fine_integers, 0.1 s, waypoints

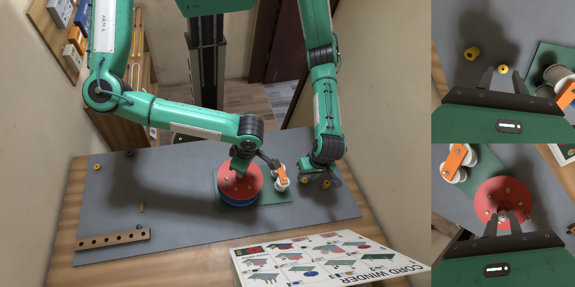R 552 -27 159, 0 0 -100, 73 -68 0, 26. L 588 227 51, 0 1 -100, -13 -99 -1, 44. Base. Camera 878 -198 851, -54 14 -83, 24 97 0
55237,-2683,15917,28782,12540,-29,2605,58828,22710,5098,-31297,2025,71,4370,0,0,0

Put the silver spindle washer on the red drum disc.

55240,-2639,15324,28906,12442,21,1354,58827,22708,5184,-31319,1895,42,4370,55,-34,4
